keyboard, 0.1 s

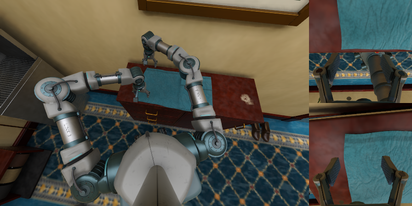R -32 652 589, 1 100 0, 98 -1 -20, 78. L -84 648 322, 2 100 0, 98 -2 -20, 77. Base. Head -16 68. Camera 1578, 1 93 37, 100 -1 0

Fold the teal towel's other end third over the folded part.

B 3 8 0.0
